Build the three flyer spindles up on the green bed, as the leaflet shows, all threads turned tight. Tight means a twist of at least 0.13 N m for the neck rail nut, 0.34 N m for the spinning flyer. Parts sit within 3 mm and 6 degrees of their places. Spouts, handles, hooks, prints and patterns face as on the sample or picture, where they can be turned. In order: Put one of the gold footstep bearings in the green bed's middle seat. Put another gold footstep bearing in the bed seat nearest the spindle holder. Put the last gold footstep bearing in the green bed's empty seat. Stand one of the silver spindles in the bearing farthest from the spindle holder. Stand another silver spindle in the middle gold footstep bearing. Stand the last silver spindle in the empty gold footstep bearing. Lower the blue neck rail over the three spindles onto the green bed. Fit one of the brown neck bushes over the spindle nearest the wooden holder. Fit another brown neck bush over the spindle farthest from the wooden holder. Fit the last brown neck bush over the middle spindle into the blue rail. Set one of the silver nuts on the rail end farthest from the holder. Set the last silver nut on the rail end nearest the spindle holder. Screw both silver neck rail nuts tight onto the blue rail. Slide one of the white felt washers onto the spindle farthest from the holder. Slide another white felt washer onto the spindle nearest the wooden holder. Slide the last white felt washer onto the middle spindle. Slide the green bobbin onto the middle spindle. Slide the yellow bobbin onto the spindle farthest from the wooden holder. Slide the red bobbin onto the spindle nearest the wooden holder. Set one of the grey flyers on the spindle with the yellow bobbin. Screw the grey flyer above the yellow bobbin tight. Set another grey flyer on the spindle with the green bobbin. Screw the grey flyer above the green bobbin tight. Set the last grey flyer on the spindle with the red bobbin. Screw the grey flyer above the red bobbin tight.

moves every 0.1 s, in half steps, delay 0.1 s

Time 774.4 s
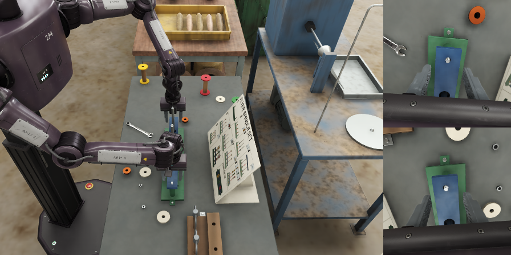C546 R488757424500600500400500497052e409687400 L485758505500600500600500503052e453640552

R489484485e477518510 L500482515502500501500
R481466468 L502462533506502500500
R468466442501498498500 L507458562512504501500
R455478420 L510466589518506501500
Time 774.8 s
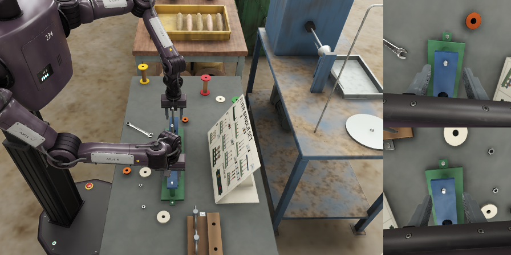C546 R485753419500600500400500497048e401692402 L486753510500600503600499501052e451636556

R446488407498498501500 L512472606521506499500
R444490405496496501500 L510474612521506499500
R440490406494494500500e451524506 L510476614521508499500
R435490407490492499500e443524504 L506478613523508500500
